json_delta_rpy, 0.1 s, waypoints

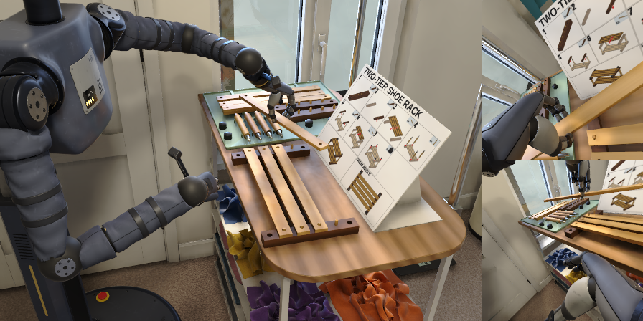R 311 87 10, -57 47 -68, 66 75 -4, 96, tips 15 -12 123, 21 106 124, 4 106 125, -13 107 122, -28 104 102. L 544 323 124, -1 2 -100, -77 -64 -1, 28, tips 15 -25 124, 24 -69 125, 6 -69 125, -10 -42 56, -22 -42 51. Base. Camera 587 -968 806, -10 83 -55, 99 12 -1

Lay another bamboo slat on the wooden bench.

{"right": {"position": {"x": -0.2, "y": 0.0, "z": 0.7}, "thumb": {"thumb_x": 0.0, "thumb_y": 0.1, "thumb_z": 0.0}}, "left": {"position": {"x": 25.9, "y": -47.2, "z": -10.0}, "rotation": {"roll": -0.1, "pitch": 0.0, "yaw": -6.1}, "grip": 0.15, "thumb": {"thumb_x": 0.7, "thumb_y": -7.9, "thumb_z": -1.7}, "index": {"index_x": -1.0, "index_y": 3.1, "index_z": -0.4}, "middle": {"middle_x": 0.6, "middle_y": 4.6, "middle_z": -1.8}, "ring": {"ring_x": 0.5, "ring_y": 1.2, "ring_z": 1.3}, "little": {"little_x": 0.5, "little_y": 0.4, "little_z": 0.2}}, "base": {"forward": 0.4, "left": 0.0, "turn_left": 0.0}}
